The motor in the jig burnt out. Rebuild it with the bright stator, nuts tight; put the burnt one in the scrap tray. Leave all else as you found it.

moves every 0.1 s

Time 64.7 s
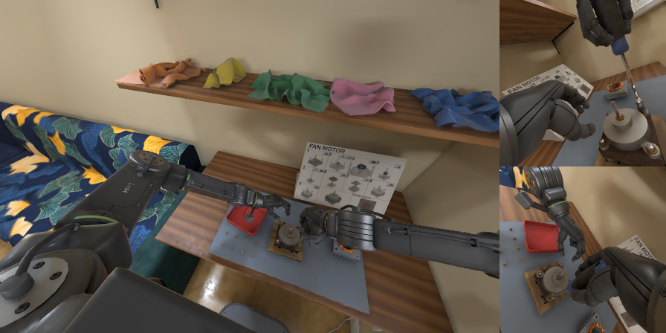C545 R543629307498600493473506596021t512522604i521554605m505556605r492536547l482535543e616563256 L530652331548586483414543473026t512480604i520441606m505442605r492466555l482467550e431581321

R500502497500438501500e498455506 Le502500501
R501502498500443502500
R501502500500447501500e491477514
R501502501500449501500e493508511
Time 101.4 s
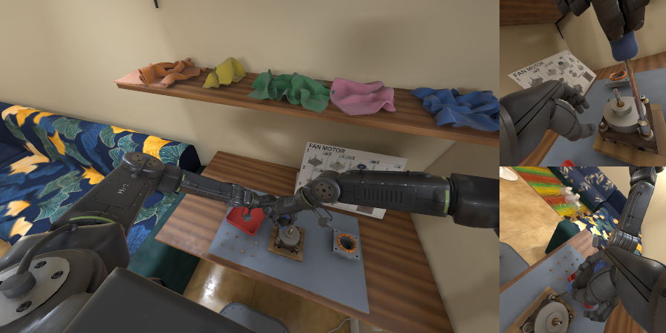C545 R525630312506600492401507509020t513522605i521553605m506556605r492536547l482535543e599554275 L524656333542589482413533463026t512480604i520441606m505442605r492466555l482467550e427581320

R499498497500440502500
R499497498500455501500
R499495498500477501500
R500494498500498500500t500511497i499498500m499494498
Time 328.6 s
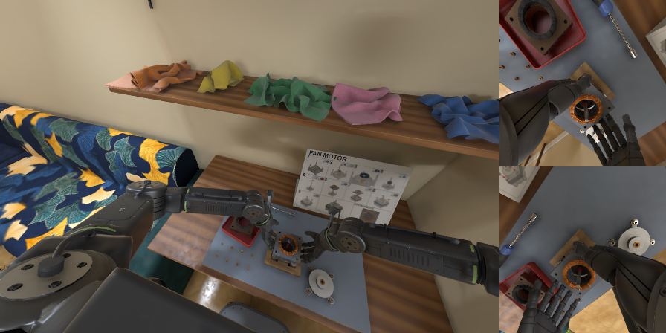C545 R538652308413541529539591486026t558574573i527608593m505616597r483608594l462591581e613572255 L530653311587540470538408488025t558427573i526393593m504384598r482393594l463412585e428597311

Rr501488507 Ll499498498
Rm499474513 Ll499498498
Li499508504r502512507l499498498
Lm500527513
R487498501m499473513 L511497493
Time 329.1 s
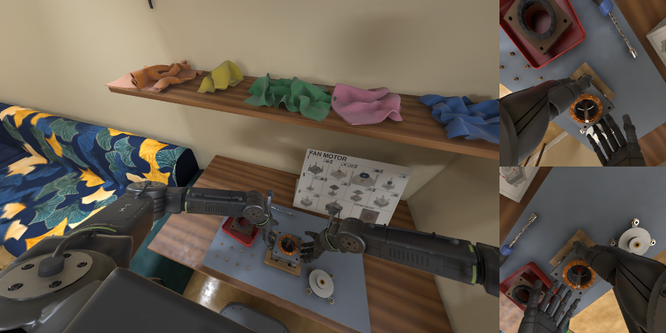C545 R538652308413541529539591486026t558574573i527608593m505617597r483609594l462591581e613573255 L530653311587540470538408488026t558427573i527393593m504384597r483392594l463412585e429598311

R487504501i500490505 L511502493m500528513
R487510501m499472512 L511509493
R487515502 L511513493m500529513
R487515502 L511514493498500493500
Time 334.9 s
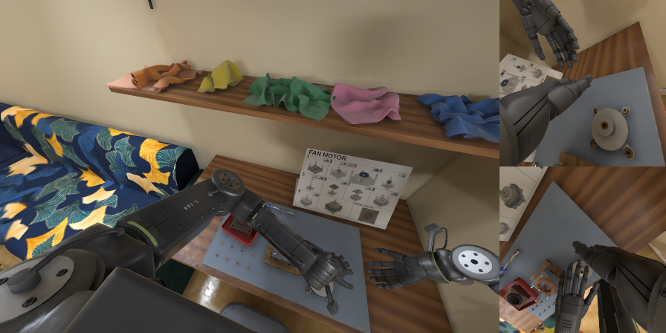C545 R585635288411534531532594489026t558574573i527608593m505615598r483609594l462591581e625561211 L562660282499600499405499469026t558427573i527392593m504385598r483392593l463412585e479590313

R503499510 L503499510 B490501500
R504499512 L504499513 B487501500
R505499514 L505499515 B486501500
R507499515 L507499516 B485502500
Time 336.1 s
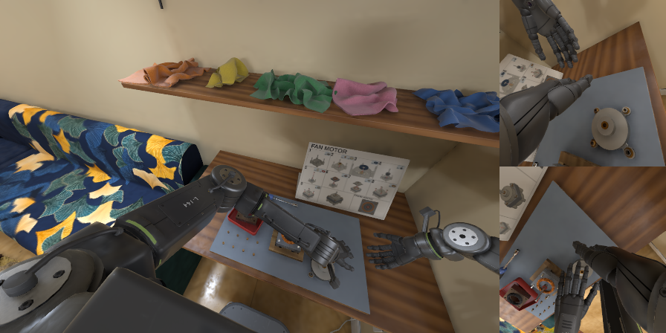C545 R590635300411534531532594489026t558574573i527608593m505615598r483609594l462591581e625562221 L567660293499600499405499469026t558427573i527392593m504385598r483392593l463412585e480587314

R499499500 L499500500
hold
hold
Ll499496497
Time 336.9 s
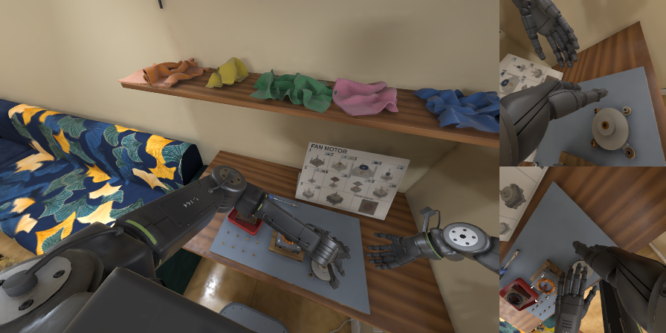C545 R590635300411534531532594489026t558574573i527608593m505615598r483609594l462591581e625562221 L567660293499600500405499469054t555466598i523401600m505396603r486427601l467428589e480587314

Lt458556513i496512506m500518504r507555458l518549466
Lt467533500r503523460
Ll507504479
Lt493505498m500502500l499500492
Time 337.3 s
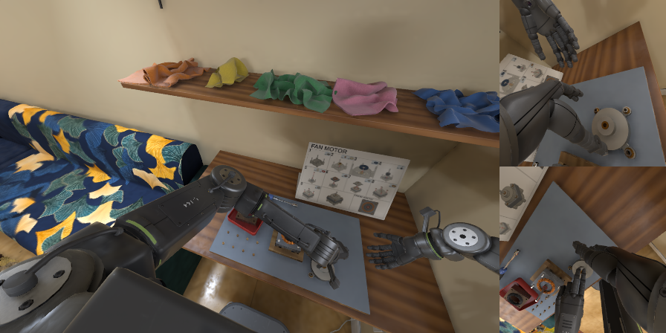C545 R590635300411534531532594489026t558574573i527608593m505615598r483609594l462591581e625562221 L567660293499600500405499469081t515509603i520410604m505410606r491466557l482468554e480587314

L499500499t497495501i500503501m500503500r500500497l500499496
L499506499t498488501i500509501m500509499e498509496
L499514498t499485501i500514501m500512500l501500499e497519491
L499524498i500513500m500512500e495527486
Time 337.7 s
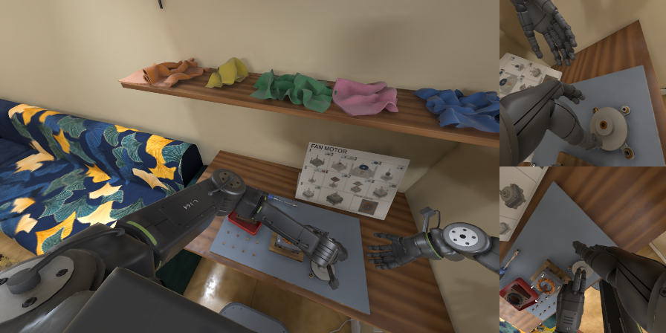C545 R590635300411534531532594489026t558574573i527608593m505615598r483609594l462591581e625562221 L567663293499600499405499469064t513498605i520422605m505420605r491466555l482467550e480589313

L499531498t500496500i500504500m500505500e494533481
L499533498t500498500i500504500m500505500e494534479
L498532498i500502500e494532479
L498526499m500503500e495526482
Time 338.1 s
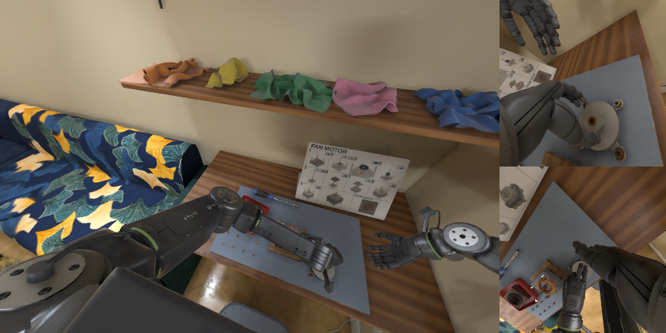C545 R590635300411534531532594489026t558574573i527608593m505615598r483609594l462591581e625562221 L567673293499600499405499469056t513494604i520427605m505426605r491466555l482467550e478600307

L498520499e496520485
L498512499
hold
hold
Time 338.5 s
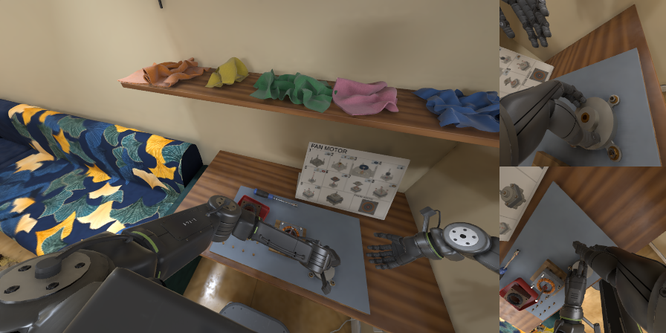C545 R590635300411534531532594489026t558574573i527608593m505615598r483609594l462591581e625562221 L567677293499600499405499469055t513494604i520427605m505427605r491466555l482467550e477605303

hold
L499500500
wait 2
Lt500495500i500505500m500505500
hold
Li500505500m500505500
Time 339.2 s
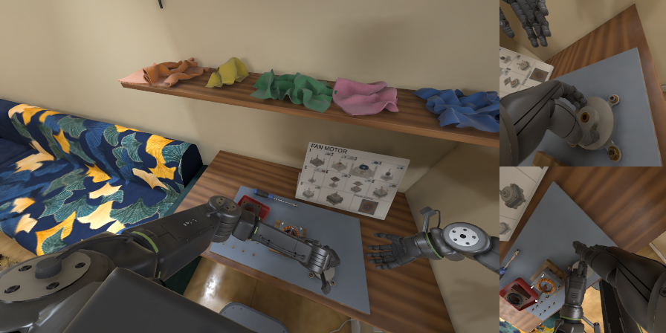C545 R590635300411534531532594489026t558574573i527608593m505615598r483609594l462591581e625562221 L567677293499600500405499469047t513490605i520431605m505431605r491466555l482467550e477605303

Lt500496500i500505500m500505500
Lt500496500i500505500m500505500
Lt500496500i500505500m500505500
Lt500496500i500505500m500505500
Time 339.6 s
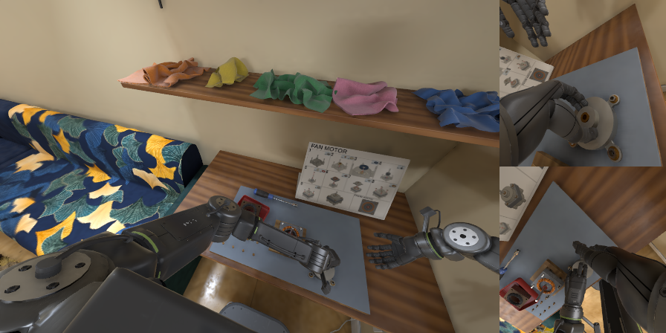C545 R590635300411534531532594489026t558574573i527608593m505615598r483609594l462591581e625562221 L567677293499600500405499469038t513487605i520437605m505436605r491466555l482467550e477605303

Lt500496500i500505500m500505500
Lt500501500i500505500m500505500
Li500505500m500505500
Li500505500m501500500
Lt500493499i500502499m500502499l500500499
L498499499t501487498i499503499m500504498r500500498l500500498
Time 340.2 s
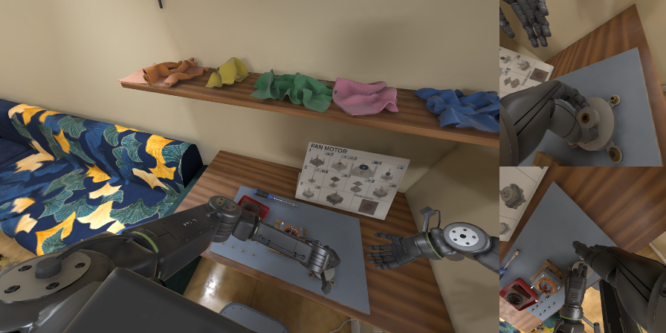C545 R590635300411534531532594489026t558574573i527608593m505615598r483609594l462591581e625562221 L567677293499600500405499469033t513487605i520443605m505440605r491466555l482467550e477605303

Lt501487498l501500498
Lt501486498i499505499m500506498r500500497l501500498
Lt501486498i499507499m500507498l501500498
Lt501485497i499507498r500500498
Lt501484497i499509498m500509498r500500498l500500498
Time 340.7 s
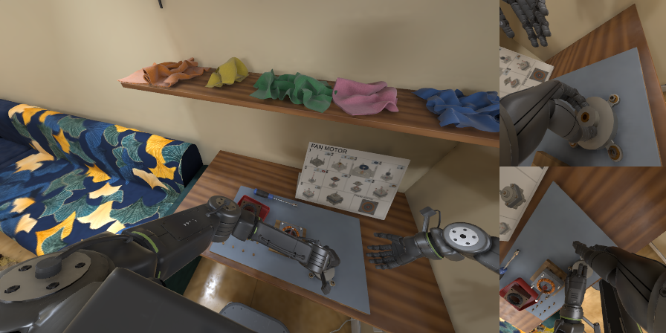C545 R590635300411534531532594489026t558574573i527608593m505615598r483609594l462591581e625562221 L567677293499600500405499469030t513484604i520442605m505441605r492466551l482467547e477605303

Lt501483497r500500498l500500498
Lm500509497r500500498
Lt501482496i499509498r500500498l500499498
L499496499r500499498
L499492499t502481496l500499498
L499485500m500509497
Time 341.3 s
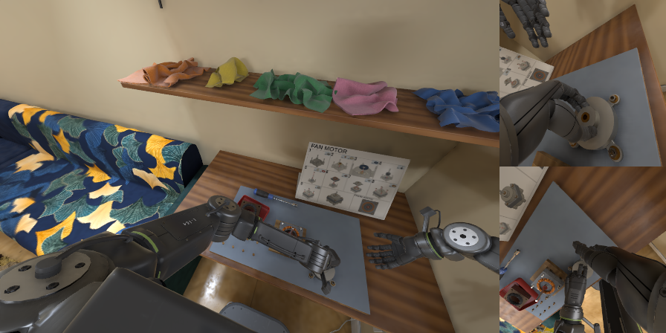C545 R590635300411534531532594489026t558574573i527608593m505615598r483609594l462591581e625562221 L567677293499600500405499469030t512484605i520442605m505442605r492466549l482466544e477604303

L499478500i499510497r500499499l500499499
L499470500t501480495
L499464500t502478494i499511497m500510496
L497463501r500499499
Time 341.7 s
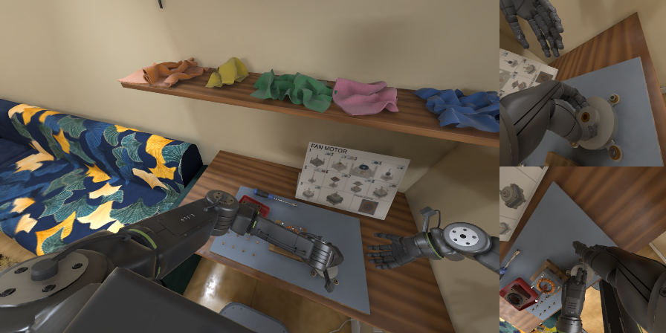C545 R590635300411534531532594489026t558574573i527608593m505615598r483609594l462591581e625562221 L567668293499600500405499469030t513484605i520442605m505442605r492465548l482465543e475602306

L493464505e494482516
L486466512e487480519
L479468519e480479522
L473470524e473479523
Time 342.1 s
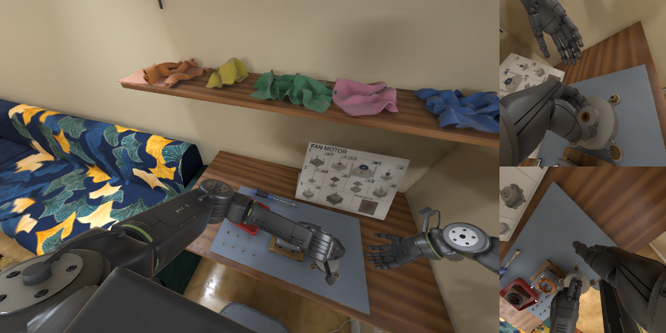C545 R590636300411534531532594489026t558574573i527608593m505615598r483609594l462591581e625562221 L564658296500600500405500469029t513484604i521442605m505442605r492464547l482465543e471596312

L469472527e469479522
L467473529e467478520
L467475530e466478518
L468480529e467480515
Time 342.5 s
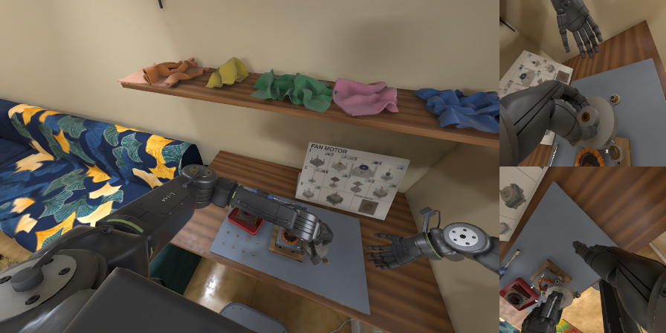C545 R590635300411534531532594489026t558574573i527608593m505615598r483609594l462591581e625562221 L554649305500600500405500469029t513484604i521442605m505442605r492464547l482465543e461589319

L469486528e469484511
L470492527500499500500e470487508
L471496526
L474500523
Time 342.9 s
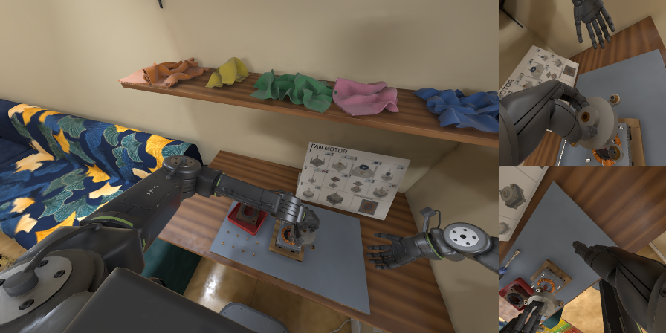C545 R591635300411534531532594489026t558574573i527608593m505615598r483609594l462591581e625562221 L546645313500600500405500469029t513484604i521442605m506442605r492464547l482465543e450585322

L479503518
L486507512
L492510506
L496509501
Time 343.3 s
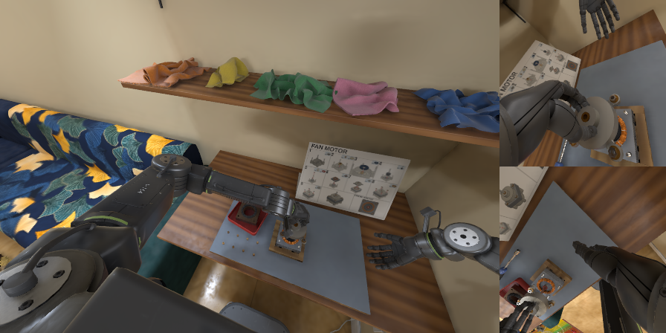C545 R591635300411534531532594489026t558574573i527608593m505615598r483609594l462591581e626562221 L540647319500600500405500468029t513484604i521442605m505442605r492464547l482465543e445584322

hold
hold
hold
hold
L498501501
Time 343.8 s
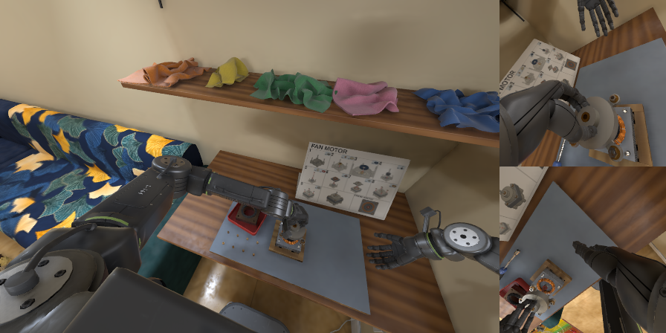C545 R591635300411534531532594489026t558574573i527608593m505615598r483609594l462591581e625562221 L539649319500600500405499468029t513484604i521442605m506442605r492464547l482465543e445585322

L498503501
L498505501
L498506500
L499508500
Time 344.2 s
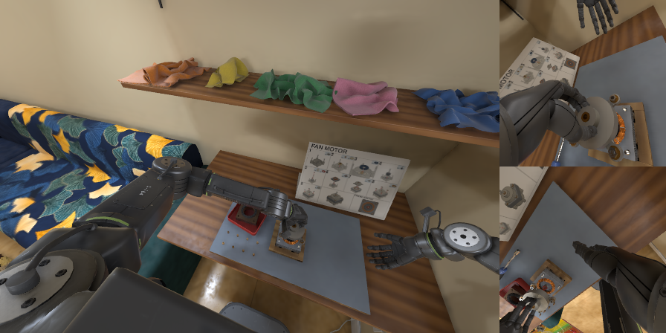C545 R591635300411534531532594489026t558574573i527608593m505615598r483609594l462591581e625562221 L539651319500600500405499468029t513484604i521442605m506442605r492464547l482465543e445586321

L499510499
L499514499
L498517499
L498519499t503479495i498511497
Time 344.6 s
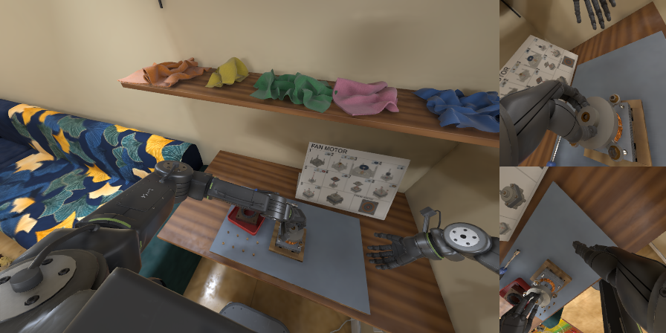C545 R591635300411534531532594489026t558574573i527608593m505615598r483609594l462591581e625562221 L539656319499600500405499468029t513484604i521442605m506442605r492464547l482465543e445588320

L499518499
L499513499
hold
hold
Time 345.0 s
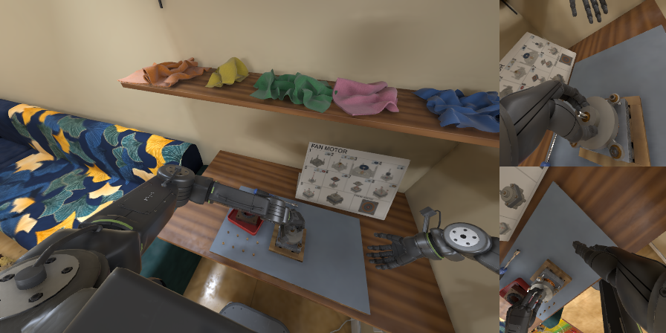C545 R591635300411534531532594489026t558574573i527608593m505615598r483609594l462591581e625562221 L539660319500600500405499468030t514484605i521442605m505442605r492464547l482465543e446591319

hold
hold
L499499499500502500500
L499499499501503500500
hold
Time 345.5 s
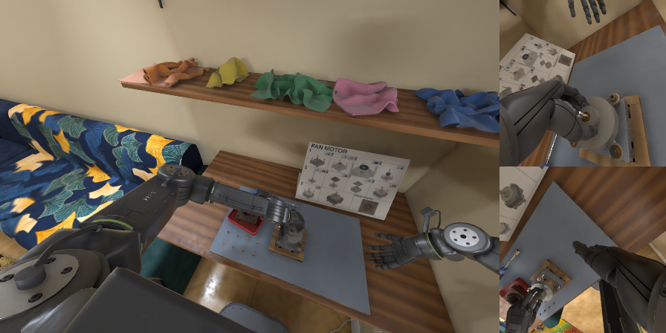C545 R591635300411534531532594489026t558574573i527608593m505615598r483609594l462591581e625562221 L539660319500600500405499470030t514484605i521442605m505442605r492464547l482465543e446591319

hold
L499499500500501500500
hold
hold
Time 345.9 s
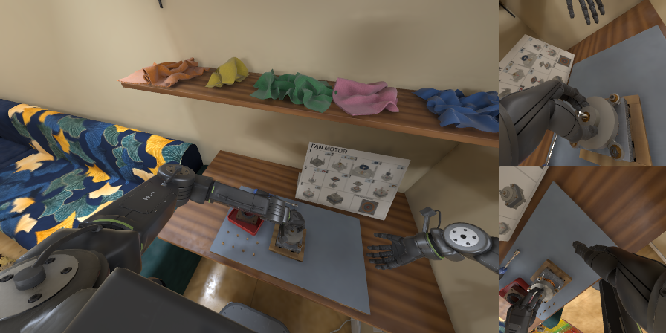C545 R591635300411534531532594489026t558574573i527608593m505615598r483609594l462591581e625562221 L539660320499600500404499471030t514484605i521442605m505442605r492464547l482465543e446590319

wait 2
L499500499499500501500e504496502
L499502499e504496502
L499503499
L499504499t501478494m499509497
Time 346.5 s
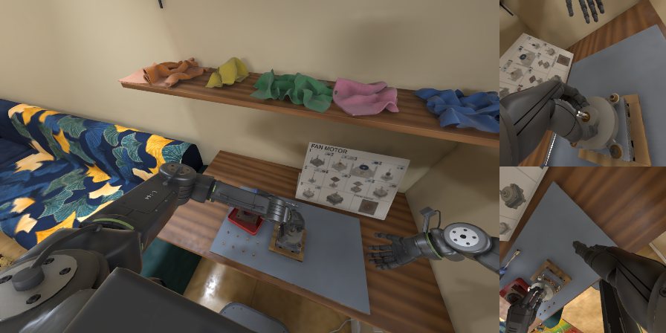C545 R591635300411534531532594489026t558574573i527608593m505615598r483609594l462591581e625562221 L539661320498600499404498471030t514484605i521442605m505442605r492464547l482465543e447589320

L498504499
L498504499
L499503499
L499503499
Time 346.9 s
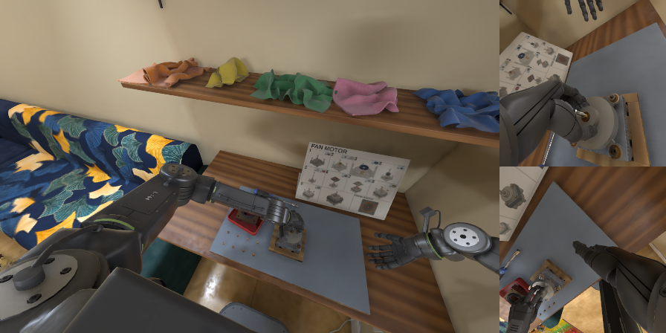C545 R591635300411534531532594489026t558574573i527608593m505615598r483609594l462591581e625562221 L539663319498600499404498471029t513484604i521442605m504442605r492464547l482465543e448590319

L499503499
L499503500
L499503500
L499503499
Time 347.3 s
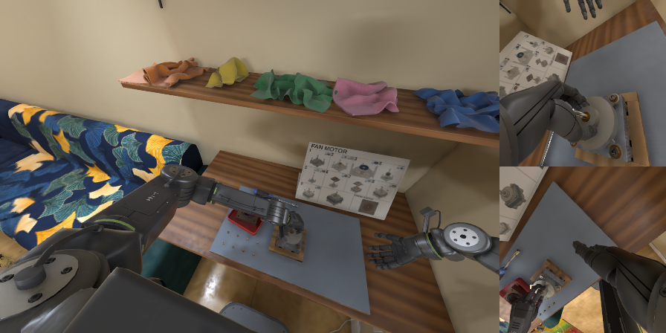C545 R591635300411534531532594489026t558574573i527608593m505615598r483609594l462591581e625562221 L539664320498600499404498471029t513484604i521442605m504442605r492464547l482465543e448591319

L498502499
L498501499
hold
hold
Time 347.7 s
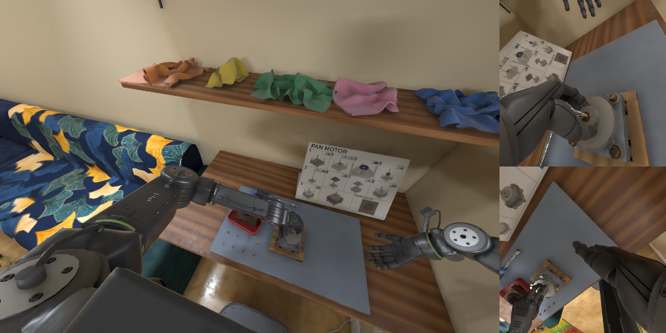C545 R591635300411534531532594489026t558574573i527608593m505615598r483609594l462591581e625562221 L539665320498600499404498471029t513484604i521442605m504442605r492464547l482465543e448591319

Lt500479494
hold
Rt501498501i500499500
Rt505481512i498495504m500496502r501492504l500499501
Rt495453527i495489508m500488505r504462509l505482507
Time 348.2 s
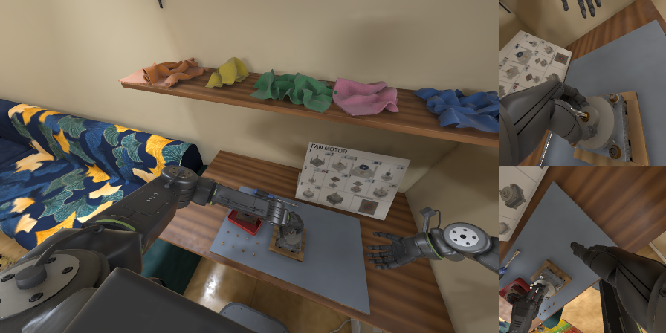C545 R591635300411534531532594489028t559570575i526607594m505614598r483607594l462591581e625562221 L539665320499600499404498471029t513484604i521442605m504442605r492464547l482465543e448591319

Rt468430531i494484510m500481507r508432489l514454501
Rt454436521i495486508m500480505r508436464l519445479
Rt462458507m501486503r504462455l514460463
Rt480477498i499496502r500489470l509484470
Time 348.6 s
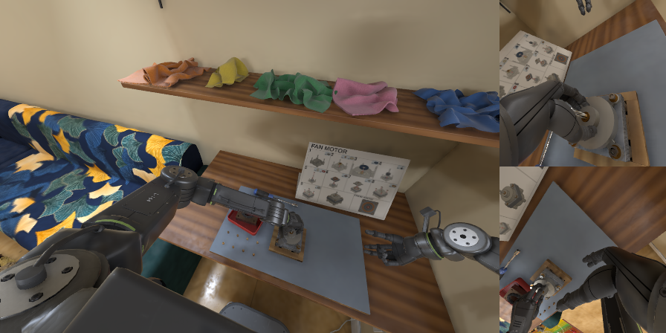C545 R591635300411534531532594489081t520497606i520591604m505591605r491534563l481533560e625562221 L539665320499600499404498471029t513484604i521442605m504442605r492464547l482465543e448592319

Rt490490497r501499489
Rm500499500r500500496l501500495
R498499503501498497500t496508501i500494501m500494500 L499500499t500489498i499506499m500505499
R496499509502494492500t498513501i500489501m500488500 Lt499500500i500501500m500501500
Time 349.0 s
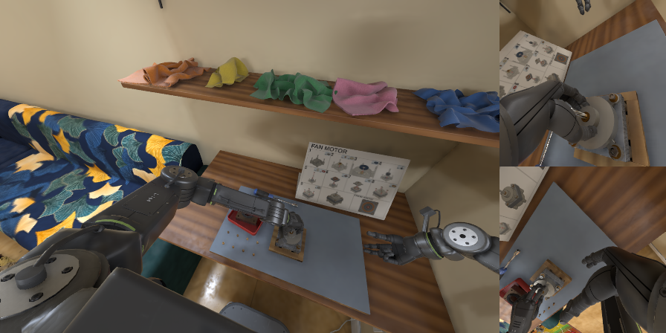C545 R590635300411535530534594490081t513493604i520586605m506587605r492534556l482533551e625562221 L539665320499600499404498471030t513484604i521442605m504442605r492464547l482465543e448592319

R493498518503488483500i500488501m500489500 Lt500501500i500499500m500499500
R490498529505481474500i500488500m500489500l500500499 Lt500501500i500498500m500498500
R487498540507474465500t500505500i500491500m500489500 L499497500t500501500i500497500m500497500
R484498548509467457500t500507499i500496500m500495500 L499491500t500502500i500497500m500497500
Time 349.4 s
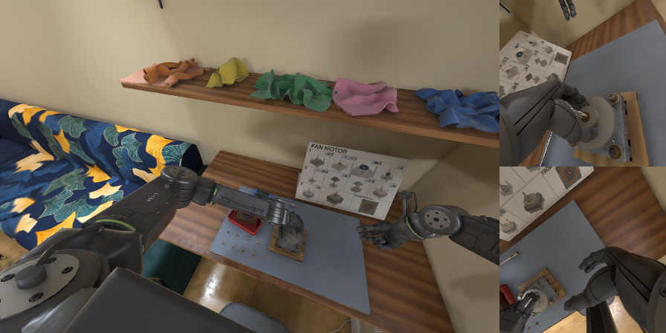C545 R588636307418554517555583502057t512505606i520573605m506575606r492534556l482533550e624561231 L539665320498600499404498471034t513486604i521440606m504440605r492464547l482465543e448592319

R481499555511464453500t500502498i500497500m500495500e477484575 L499483500t500508500i500491500m500491500r500500502l500500501
R479501560511464451500t500499500i500497500m500497500e468485579 L499475499t500506500i500491500r500501503l500502504
R478505563511466454500t501515499i499489499m499488498r500500498l500500499 L499467499t500503500i499493500m501493500r500502506l500501503
R477510566510469458500t500505500i500498500m500498500r500500499l501500500 L499460500500501499500
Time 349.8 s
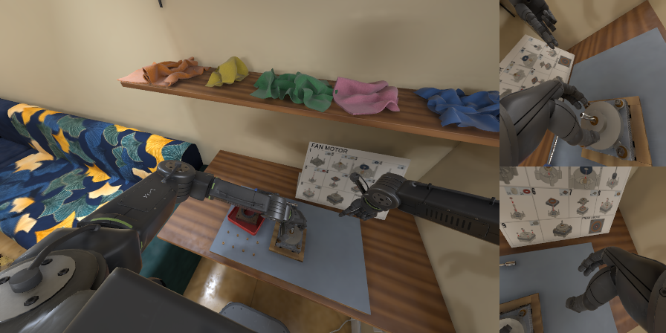C545 R583638327458591497582539542040t513512605i519565605m505565605r492534555l482533550e616556254 L539656319499600499404498471049t513492604i520430606m505431605r492466551l481467546e447588320

R477515566509473464500t501521497i499492499m500492498r500500498l500500499 L496461505498504497500r500500503l501501503e491473510
R477519565508477468500t500494500i501506500m500506501r500500501l500500501 L492468513496509494500r500500503
R480518555506482475500 L488475523493514491500r500500502
R484514540505487482500 L485480531491518488500l500500502e481471507
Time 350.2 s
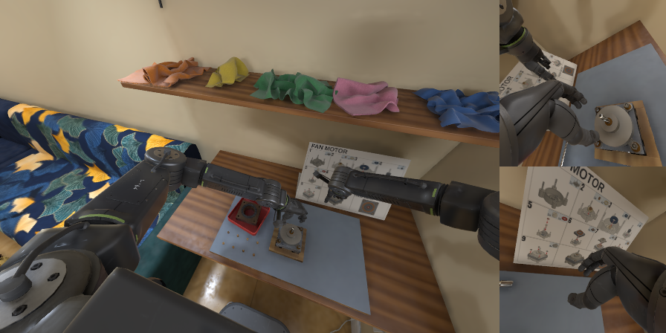C545 R578644348491600497576509564044t513512605i520569605m505569605r492534555l482533550e599560274 L537647324504600494402503482049t513492604i520430606m505430605r492466555l482468549e443579323

R489510527504492488500 L485481537490519486500r500500501e481489501
R494507516503495492500 L485481542490520483500e481518491
R497504509502497495500 L484480545488522481500e491536486
L483481543488524480500
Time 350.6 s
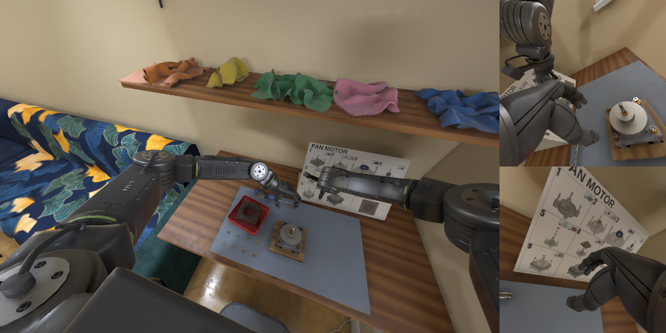C545 R576647354500600500572500569048t513509605i520570605m505570606r492534555l482533550e592563280 L532641337517596480402518503049t513492604i520430606m505430605r492466555l482467550e437580322

R499500500 L485483536489521482500
L489487525492516486500
L494493513495509491500
hold
